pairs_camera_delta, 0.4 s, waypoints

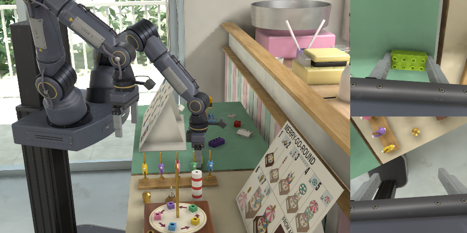R -150 30 1399, 2 94 34, -31 33 -89, 110. L 88 162 1673, 2 94 35, -9 35 -93, 62. Base. Camera 747, -2 -94 -34

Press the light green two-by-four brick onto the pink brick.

R: position x=+0 y=+0 z=+0 rotation rx=-0.1 ry=+0.0 rz=+0.0 | L: position x=+13 y=-96 z=+108 rotation rx=+0.2 ry=+21.0 rz=+7.5 grip=-10
